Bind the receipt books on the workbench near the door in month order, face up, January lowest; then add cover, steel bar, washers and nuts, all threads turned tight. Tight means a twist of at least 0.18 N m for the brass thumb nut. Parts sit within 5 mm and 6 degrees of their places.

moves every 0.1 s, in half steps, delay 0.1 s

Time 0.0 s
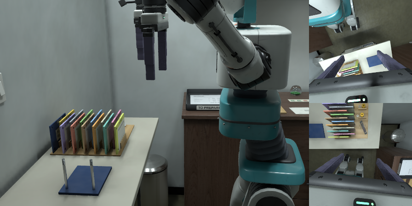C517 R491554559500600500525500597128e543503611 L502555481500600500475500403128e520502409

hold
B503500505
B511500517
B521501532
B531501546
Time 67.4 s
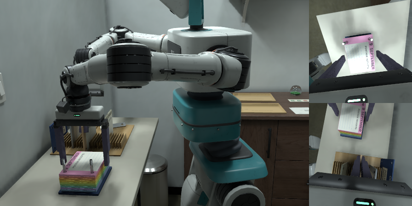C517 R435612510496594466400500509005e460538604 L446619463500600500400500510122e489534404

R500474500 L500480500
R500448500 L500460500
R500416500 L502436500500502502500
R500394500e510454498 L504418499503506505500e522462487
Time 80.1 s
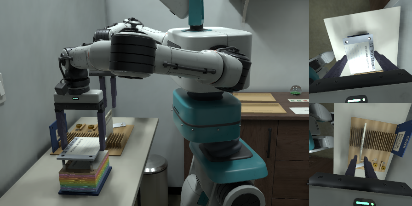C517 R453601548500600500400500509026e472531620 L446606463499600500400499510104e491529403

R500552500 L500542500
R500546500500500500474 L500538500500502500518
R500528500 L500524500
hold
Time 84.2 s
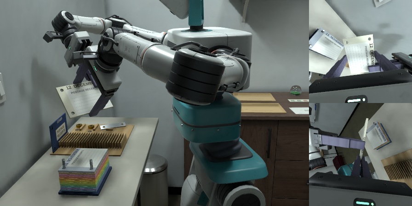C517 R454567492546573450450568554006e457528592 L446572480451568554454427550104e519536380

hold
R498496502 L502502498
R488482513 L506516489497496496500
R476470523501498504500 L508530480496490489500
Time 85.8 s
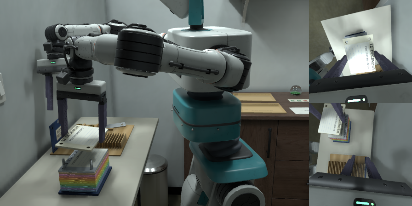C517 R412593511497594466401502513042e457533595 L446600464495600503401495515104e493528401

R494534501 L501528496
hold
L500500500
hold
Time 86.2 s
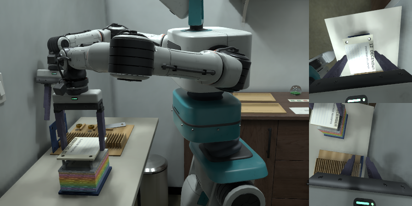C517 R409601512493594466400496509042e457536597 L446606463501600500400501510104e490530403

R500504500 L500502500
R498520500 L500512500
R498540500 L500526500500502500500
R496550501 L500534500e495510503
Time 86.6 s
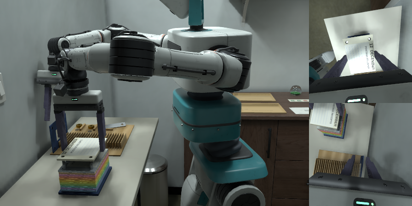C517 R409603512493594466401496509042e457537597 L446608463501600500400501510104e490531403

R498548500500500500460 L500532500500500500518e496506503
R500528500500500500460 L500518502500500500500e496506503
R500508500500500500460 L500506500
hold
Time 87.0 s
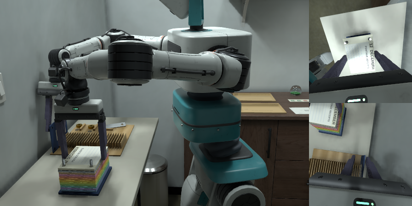C517 R409612512493594466400496509042e456541596 L446614463501600500401501511119e489533403

R500500500500500500471
hold
R504498499 L500496500
R504476499 L500482500
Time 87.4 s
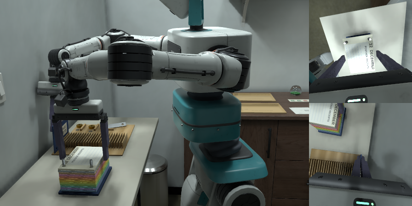C517 R408612512493594466400496509003e456541596 L446614463501600500401501511122e489533403

R506446501 L500464500500502502500
R506412501e506458501 L502444502503504505500
R508392498e507448496 L503430504506510511500
R509380492499502496500e508448490 L503424504508518521500
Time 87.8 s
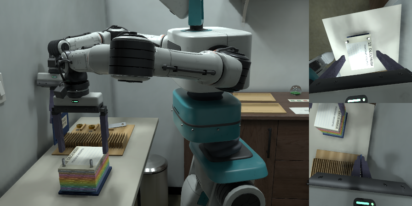C517 R409601513493594466401496509003e457536597 L446606463499600501401499512122e491530402

R514384481496508491500e506452480 L506426507512524530500
R530416449489520478500e496468464 L506434507517526533500
R544452419485532466500 L506442507517526533500
R546470407482536461500 L506446509515526532500
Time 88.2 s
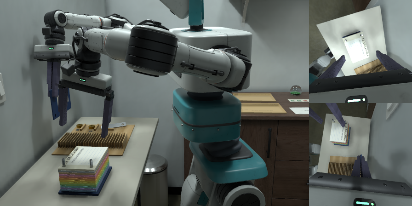C517 R411578509496593464401502514003e458526592 L447592464482598510405480525122e502526393

R546472407481536459500 L506446509515528532500
R546472409481536459500e493504465 L506444509517528531500
R546472407479538459500e494504473 L508444509517526531500
R543472411480536461500e493508475 L508444511515526534500
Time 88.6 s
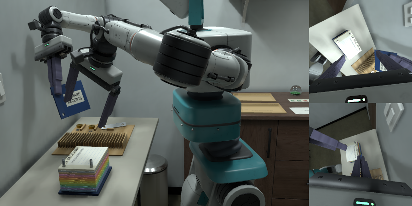C517 R423570486514585448417538540003e455527582 L448578466460587530424450541122e515530383

R538474418482532465500e496508480 L507448513515526532500
R529478435486526472500 L499464516514524526500
R521484455490518480500 L490484522510518520500
R510492478494510489500 L483504524506510511500
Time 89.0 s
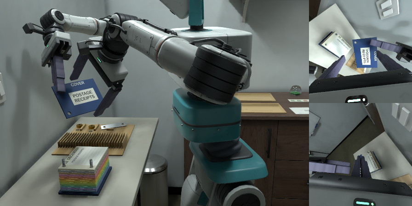C517 R431565469520574435439561551003e454528577 L449567468449573546444432547122e527535377

L482518522
L488516513
hold
L500500500
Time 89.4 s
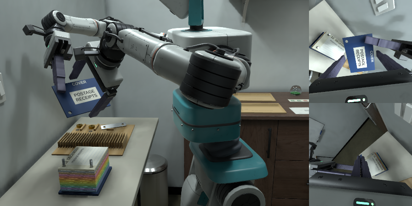C517 R433564465520570431447567552003e454529577 L446569473448567552452426548122e525537378

hold
L500500500500500502479
L500500500
hold
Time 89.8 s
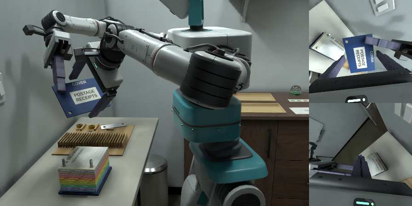C517 R433564465520570431447567552003e454529577 L446569473447567552453426547120e525537378

hold
R500500500500500498523
hold
L500498500500500500496
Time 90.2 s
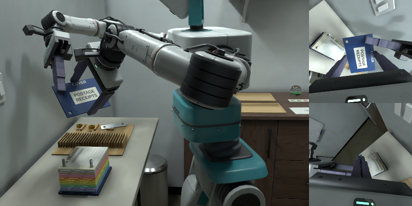C517 R433564465521570431447567552003e454529577 L446569473447567552453426547104e525537378

hold
hold
hold
R500498502 L500504500
R497486515 L504518491499496494500
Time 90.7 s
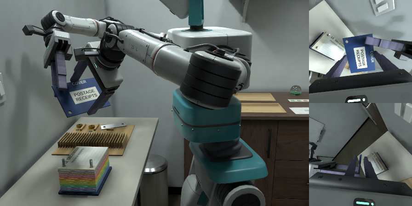C517 R433564465521569431448567552026e454529577 L446569473447567552453426547104e525537378

R493472534502500502500 L509532484496492489500e502492502
R498476566507502503500 L506542482490484480500e482482510
R507490592513504501500 L499546486484476471500
R519516610519504502500e525482579 L493548487482470465500
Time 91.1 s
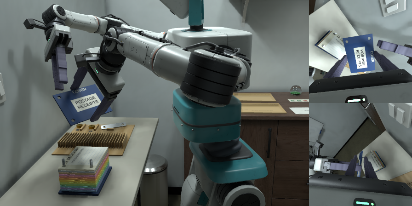C517 R432560471520570432447566553026e455527583 L447574471449571548446430547104e524535379

R528536615526504505500e531484581 L495550487482468463500
R535544617528506504500e535490580 L497548486482470463500
R535546617527506502500e541490577 L497548484482470463500
R533546620527506502500 L497548486482470463500
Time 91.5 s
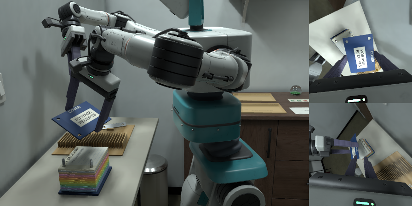C517 R437564495515581443448556565026e462524601 L446585468463589527420455539104e509529387

R535546619528506504500 L499546488482470465500
R535544619528506504500 L499546488483470467500
R535544619528506504500e550508563 L500548490485474468500
R533544620527506502500e554510560 L500550492489482478500
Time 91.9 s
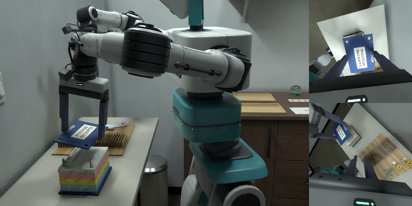C517 R445574521509591459450540577026e472525618 L446596465486599508404484522104e496527398

R533542620527506502500 L501548496493490487500
R535542619528506504500 L500528498
R535542619528506504500 L500508500500498500500
R533540616527506502500
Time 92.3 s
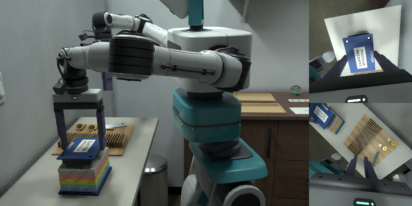C517 R454585551504598479454520586026e485529631 L446606463501600500401501511104e490531403

R531536608525506503500
R524530587521504502500
R517520562515502501500
R509510533508502500500
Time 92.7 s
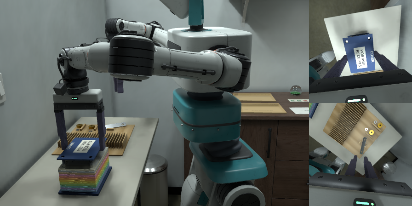C517 R460593574501600496457504590026e498538640 L446606463501600500401501510104e490531403

R502504510
R498502500502500500500
hold
R500500500 L500502500
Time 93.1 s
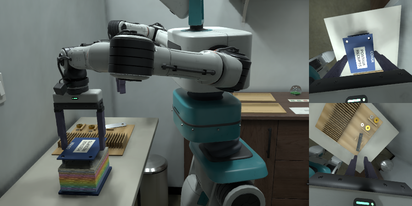C517 R461594578500600500458500591026e500540642 L446606463501600500401501510104e490531403

L500510500
L500520498498502500500
L500528498
L500528500500500500518
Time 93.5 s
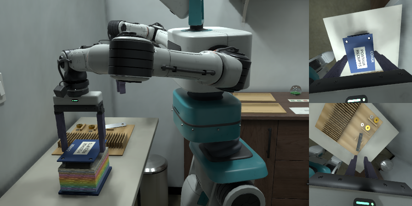C517 R461594578500600500458500591026e500540642 L446609463501600500401501511104e490532403

L500516500
L500504500
hold
hold
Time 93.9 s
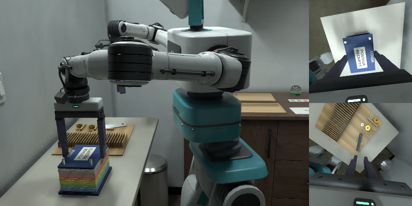C517 R461594578500600500458500591026e500540642 L446612463501600500401501511108e489533403

hold
L500496500
L500478500e504482501
L500456500
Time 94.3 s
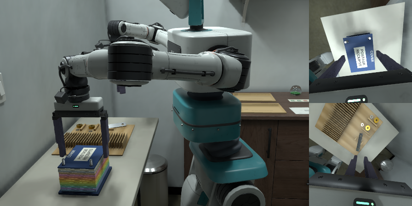C517 R461594578500600500458500591026e500540642 L446612463501600500401501511122e489533403

L500446500
L500450500
L500472500
L500492500
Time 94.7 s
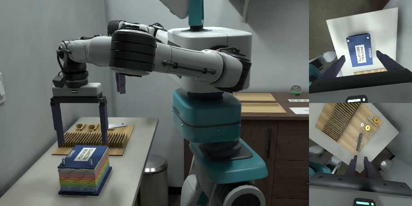C517 R461594578500600500458500591026e500540642 L446601463500600500401500511122e491528403

L500500500
hold
L504500497
L519498484500492500500
L538494465500484500500
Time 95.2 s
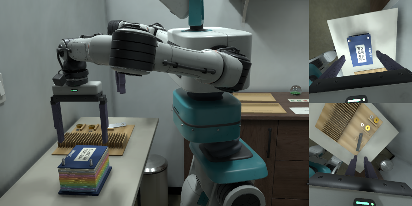C517 R461594578500600500458500591026e500540642 L446601463501600500401501511122e491528403

L559490442500476500500
L576488427500468500500e580494432
L585488421500464500500
L589486418500462500500
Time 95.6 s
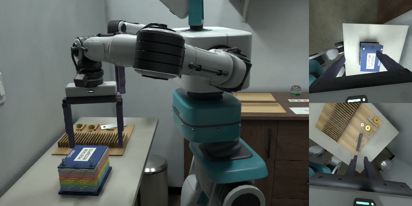C517 R461594578500600500458500591026e500540642 L461598449500600500401500489122e504527391

L589486418500464498500
L582486423500466498500
L567490439500472498500
L548494457500480498500
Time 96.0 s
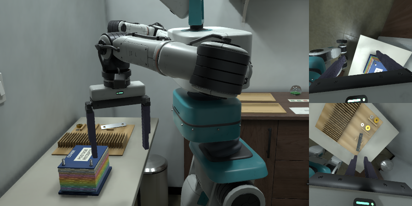C517 R462594578501600500458500591026e500540642 L479595432499600501407499463122e528532378

L524496477
hold
hold
hold
